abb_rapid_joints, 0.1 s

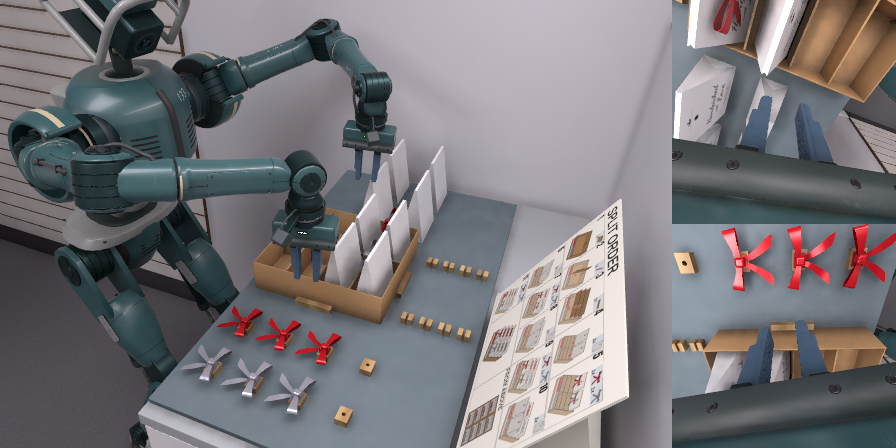R joints 106 20 -108 75 -71 82 -58, 539 -94 151, 0 1 -100, -95 -33 0, 24. L joints 118 43 -115 92 -69 87 -30, 489 238 189, -4 1 -100, -96 -29 3, 26. Torso joints 338. Base. Camera 971 -744 778, -41 72 -55, 86 50 1
T_ROB_R: MoveAbsJ [106.2,19.8,-107.8,74.5,-71.5,82.4,-58.0], vmax, fine, tool0;
T_ROB_R: g_MoveTo 24.4;
T_ROB_L: MoveAbsJ [117.7,43.0,-114.6,91.6,-69.2,86.8,-30.1], vmax, fine, tool0;
T_ROB_L: g_MoveTo 26.2;
Set_torso [338.2];
Set_base [0.0,0.0,0.0];

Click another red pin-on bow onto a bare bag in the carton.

T_ROB_R: MoveAbsJ [101.3,18.1,-109.4,63.7,-72.7,80.8,-60.2], vmax, fine, tool0;
T_ROB_L: MoveAbsJ [112.9,39.4,-110.9,83.2,-65.0,79.3,-39.9], vmax, fine, tool0;
T_ROB_L: g_MoveTo 0.2;
Set_torso [339.1];
Set_base [0.0,-0.1,0.0];
